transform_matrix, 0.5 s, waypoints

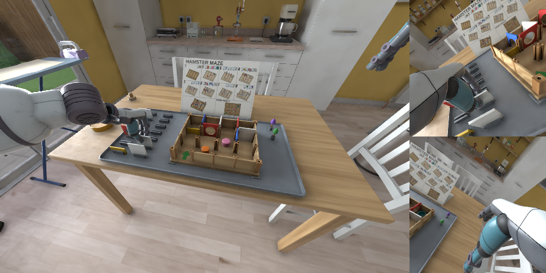R 693 -350 368, 0 0 -100, 100 0 0, 119, tips 21 -14 152, 30 130 154, 6 130 155. L 642 366 76, 4 0 -100, -100 0 -4, 6, tips 21 -45 153, 30 -71 155, 6 -72 154. Base. Head 12 42. Camera 262 17 478, 73 15 -67, 21 -98 0
right matrix: 0.000 1.000 0.001 0.693 1.000 0.000 0.000 -0.350 0.000 0.001 -1.000 0.368; gripper: 0.119; thumb: 0.021 -0.014 0.152; index: 0.030 0.130 0.154; middle: 0.006 0.130 0.155
left matrix: 0.003 -0.999 0.038 0.642 -1.000 -0.003 -0.001 0.366 0.001 -0.038 -0.999 0.076; gripper: 0.006; thumb: 0.021 -0.045 0.153; index: 0.030 -0.071 0.155; middle: 0.006 -0.072 0.154
base: 0.000 0.000 0.000
head: 0.209 0.734

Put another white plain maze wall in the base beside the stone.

right matrix: 0.000 1.000 -0.002 0.693 1.000 0.000 -0.003 -0.350 -0.003 -0.002 -1.000 0.367
left matrix: -0.002 -0.999 0.039 0.642 -1.000 0.001 -0.004 0.366 0.004 -0.039 -0.999 0.076; gripper: 0.000; thumb: 0.023 -0.063 0.148; index: 0.029 -0.059 0.150; middle: 0.006 -0.066 0.152
